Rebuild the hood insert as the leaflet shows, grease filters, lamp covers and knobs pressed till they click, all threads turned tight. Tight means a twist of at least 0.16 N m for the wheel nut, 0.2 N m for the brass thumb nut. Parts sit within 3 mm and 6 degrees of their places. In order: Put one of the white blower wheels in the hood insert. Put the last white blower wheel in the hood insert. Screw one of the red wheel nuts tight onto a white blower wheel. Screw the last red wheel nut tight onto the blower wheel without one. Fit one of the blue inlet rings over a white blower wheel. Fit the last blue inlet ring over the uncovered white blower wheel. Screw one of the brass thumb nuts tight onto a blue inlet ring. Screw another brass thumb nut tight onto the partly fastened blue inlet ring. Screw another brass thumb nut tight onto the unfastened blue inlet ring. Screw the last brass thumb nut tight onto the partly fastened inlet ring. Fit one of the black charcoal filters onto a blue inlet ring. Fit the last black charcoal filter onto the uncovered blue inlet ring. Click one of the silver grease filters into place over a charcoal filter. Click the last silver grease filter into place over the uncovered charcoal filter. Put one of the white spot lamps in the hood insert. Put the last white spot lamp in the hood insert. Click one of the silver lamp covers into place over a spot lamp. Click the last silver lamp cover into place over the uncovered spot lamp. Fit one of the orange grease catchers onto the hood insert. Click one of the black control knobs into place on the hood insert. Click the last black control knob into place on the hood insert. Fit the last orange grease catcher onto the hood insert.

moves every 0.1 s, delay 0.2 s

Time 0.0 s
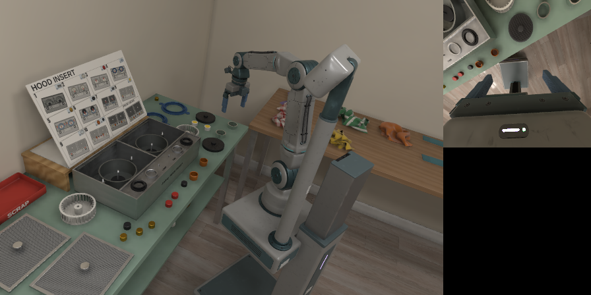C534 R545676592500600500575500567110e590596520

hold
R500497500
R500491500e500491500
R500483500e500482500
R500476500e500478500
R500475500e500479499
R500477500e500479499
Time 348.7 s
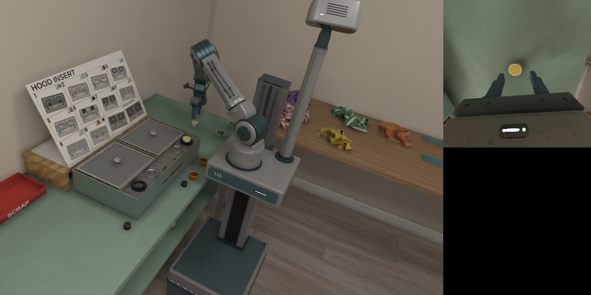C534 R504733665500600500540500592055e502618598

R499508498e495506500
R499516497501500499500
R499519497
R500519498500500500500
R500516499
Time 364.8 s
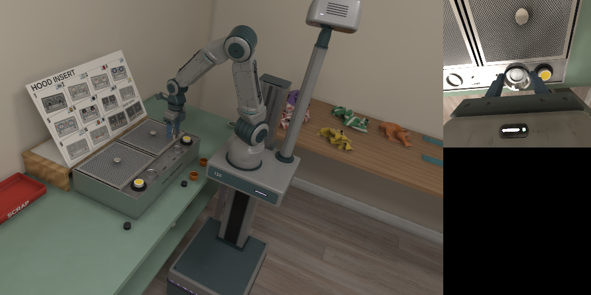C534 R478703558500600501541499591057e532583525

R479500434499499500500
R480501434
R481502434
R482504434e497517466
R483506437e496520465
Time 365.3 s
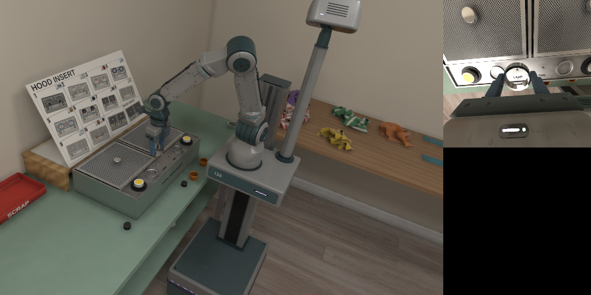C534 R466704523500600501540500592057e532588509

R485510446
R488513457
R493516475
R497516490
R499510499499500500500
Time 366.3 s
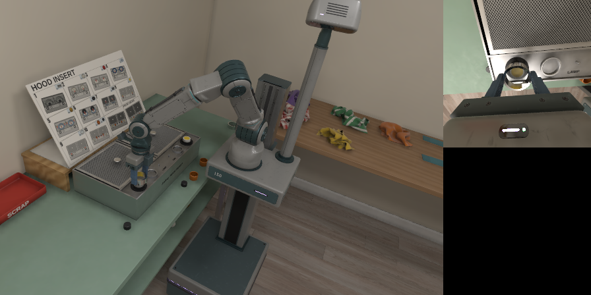C534 R458712494500600500540500592057e527599493

R499504501
R499505500
R500506500
R500506500
R500506500
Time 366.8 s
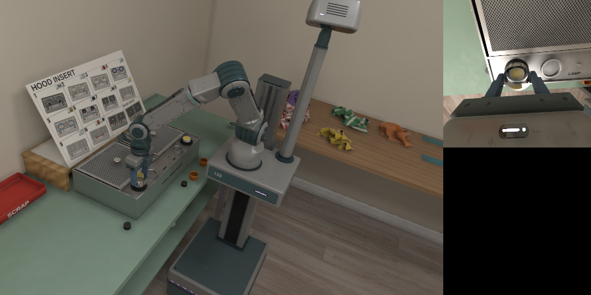C534 R458714494500600500540500592057e526600493

R500505500
R500505500
R500505500
R500506500
R500506500
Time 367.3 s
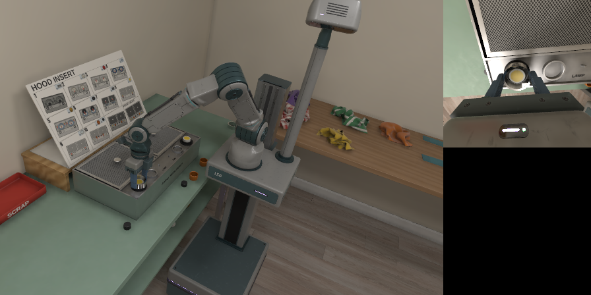C534 R458717494500600500540500592057e525601492

R500505500
R500504500
hold
R500504500
R500500500500500500500
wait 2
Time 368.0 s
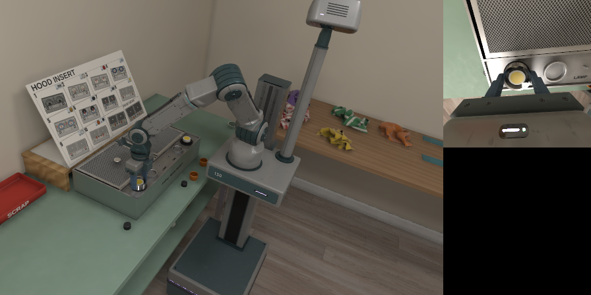C534 R458718494499600500540500592057e524602492

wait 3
R500501500
R500503500
R500505500500500499500
R500507500
R500508500
R500509500
R500509501
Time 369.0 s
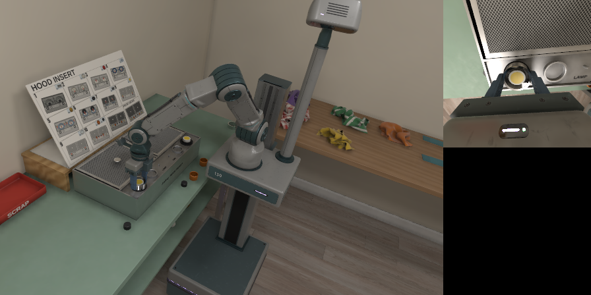C534 R458719494500600500540500592057e524602491

R500510501
R500511501
R499501500
hold
hold
hold
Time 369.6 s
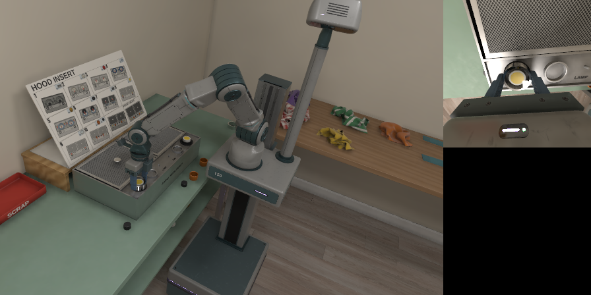C534 R458719494500600500540500592057e524602492

hold
hold
R500499501
R500498501
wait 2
R500500500500500500500
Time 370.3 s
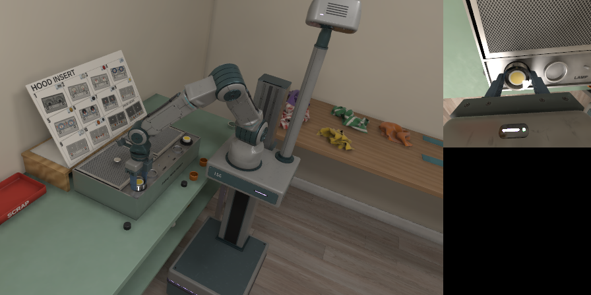C534 R458719494500600500540500592057e524602492

hold
hold
hold
R500500500500500500514
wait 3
R500496500
R500486501501500500500
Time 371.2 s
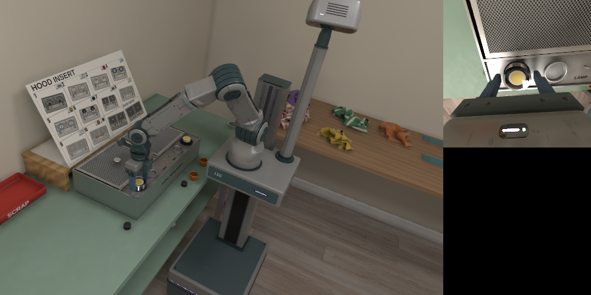C534 R458719494500600500540500592071e524602492

R502479505
R505478514
R509480528500500500507
R514484544
R518488556
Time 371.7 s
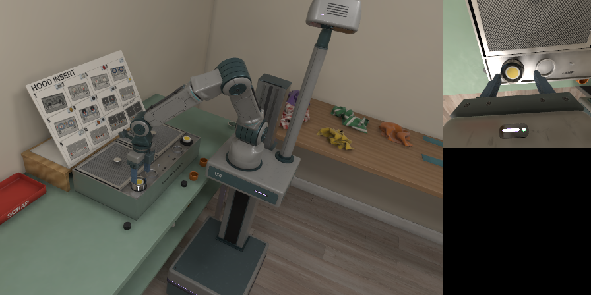C534 R460709500500600500540500592078e529596497

R519492563
R520495565
R520497565501501500500e503487530
R521498565e502490528
R521499564e500492528
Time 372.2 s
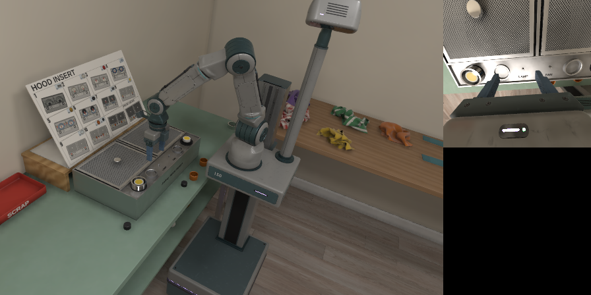C534 R470705533500600500540500592078e532586516

R522499565
R523500564
R525500564
R527500563
R528499562501501500500
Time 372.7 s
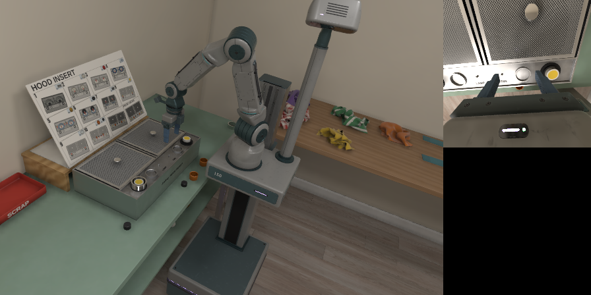C534 R483705567500600500540500591078e531582532

R530499562
R532500561
R533500560
R535500559
R536500558500501499500
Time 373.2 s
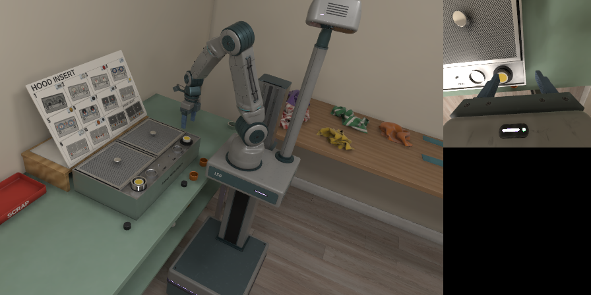C534 R499705599499600500541500591078e528582546

R538500557e485509531
R540500556e488510533
R541500554e492510537
R542500553501501500500e495511540
R543501553e497513542
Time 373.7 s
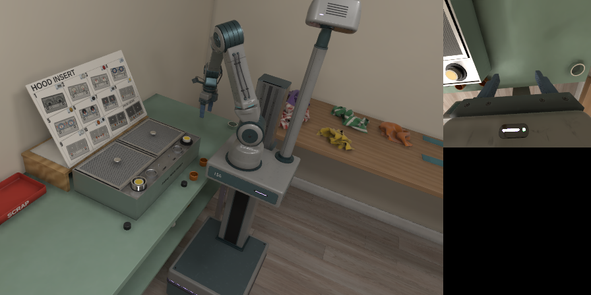C534 R520705630500600500542500591078e522587565

R543504553e500517545
R543507552e503520548
R543511551e505523550
R541518549e508527550
R537526545e511531550
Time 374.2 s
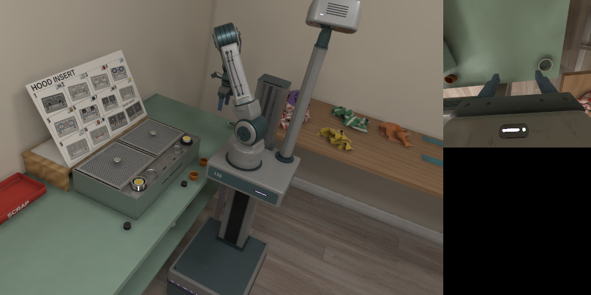C534 R541707655500600500543500590078e522594585

R531533538e511532545
R521540527e509530538
R512540515e506526529
R504532507e502519518
R500520502e500511509
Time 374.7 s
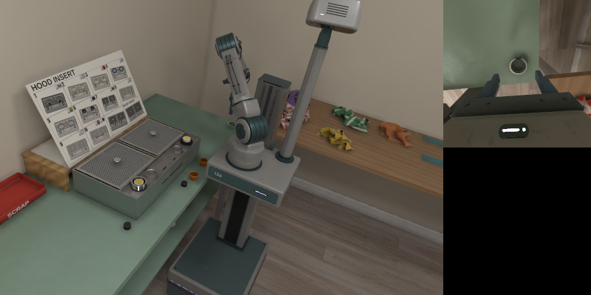C534 R558726675500600500543500590078e527613613

R499509499e500504503
Re500501500
hold
hold
R501508498500501501500
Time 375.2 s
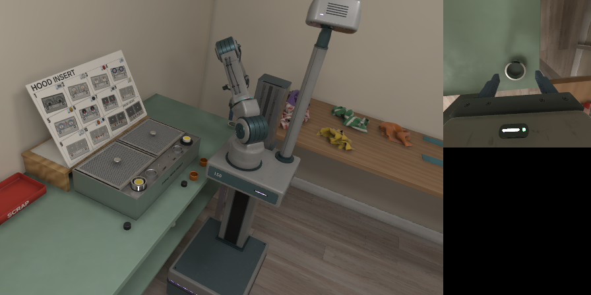C534 R558731676500600500543500590078e528616615

R502516497
R503521496
R502522496
R501519497
R500514499
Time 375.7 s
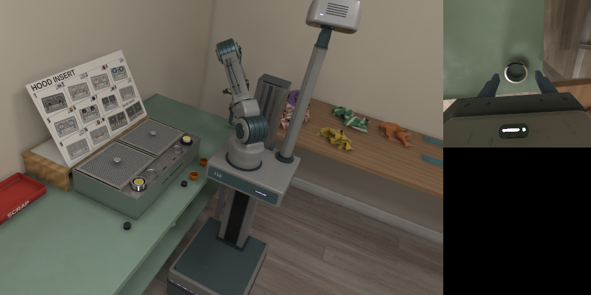C534 R559738674500600500544500590078e529618618

R500512499
R500511499
R500506500
hold
hold
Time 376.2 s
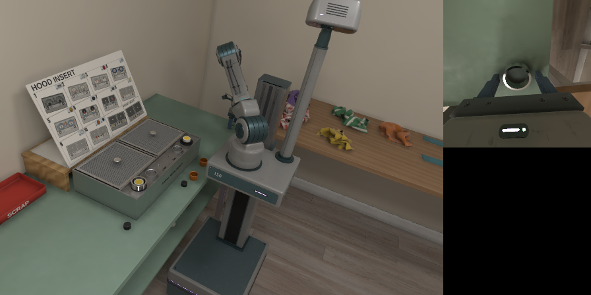C534 R559745674500600500544500590078e529622621

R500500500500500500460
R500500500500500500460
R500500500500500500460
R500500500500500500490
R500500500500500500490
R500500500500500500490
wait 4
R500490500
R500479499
